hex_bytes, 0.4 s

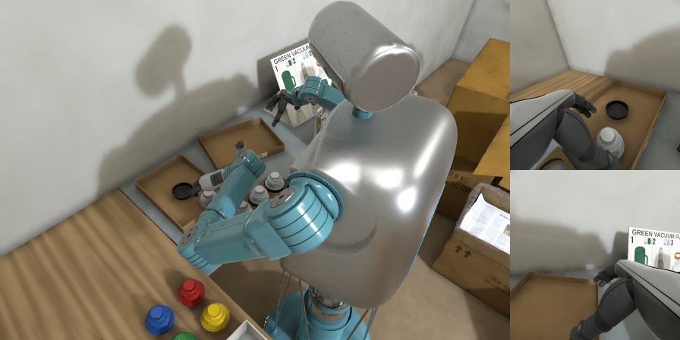R 56 781 1095, -50 86 -7, -14 0 99, 89, tips 15 -5 124, 21 99 125, 4 99 125. L -155 852 794, -16 87 46, 94 0 33, 85, tips 15 3 124, 21 -96 126, 4 -97 125. Base. Camera 1796, -1 70 72, 100 1 0

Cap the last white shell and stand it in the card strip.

8008008008008008001298008008008008008008008008007E47AA9A380080080040D8037E88017FF80A800801809800800800800
